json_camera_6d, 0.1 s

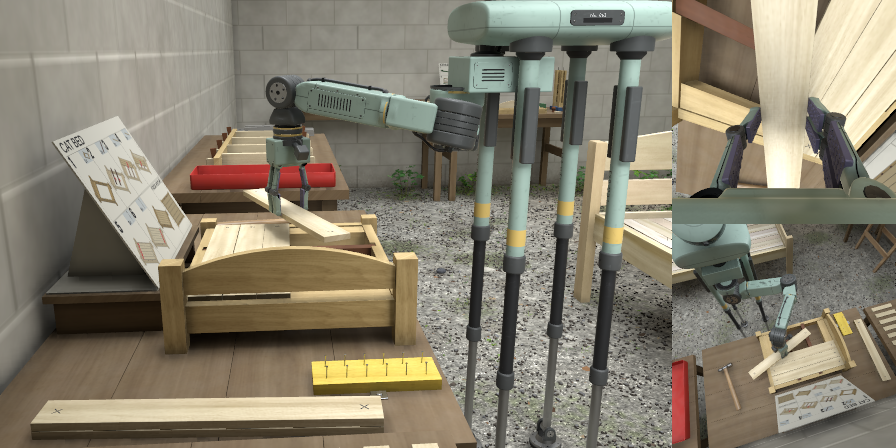R -103 -43 1429, 1 96 27, -89 13 -44, 56. Base. Camera 489, -1 -96 -26
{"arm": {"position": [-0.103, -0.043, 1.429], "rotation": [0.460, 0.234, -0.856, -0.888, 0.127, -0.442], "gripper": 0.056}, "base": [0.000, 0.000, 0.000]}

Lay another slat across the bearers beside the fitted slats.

{"arm": {"position": [-0.092, -0.038, 1.403], "rotation": [0.306, 0.246, -0.919, -0.952, 0.085, -0.294], "gripper": 0.045}, "base": [0.000, 0.000, 0.000]}
